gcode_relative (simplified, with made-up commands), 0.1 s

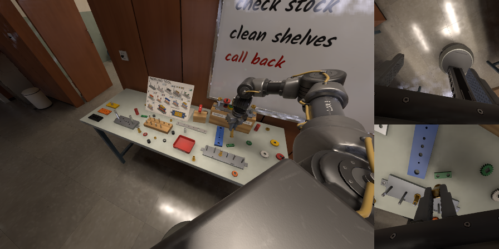R 456 -539 162, 0 -1 -100, -23 -97 0, 13. L 465 429 471, 0 0 -100, 0 -100 0, 110. Base. Head -28 46. Camera 120 -38 747, 62 -33 -72, -47 -88 0

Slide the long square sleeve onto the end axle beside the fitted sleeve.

T1 G91 G1 X-6.7 Y21.1 Z-1.1 A0.1 B0.1 C9.6 S6.2
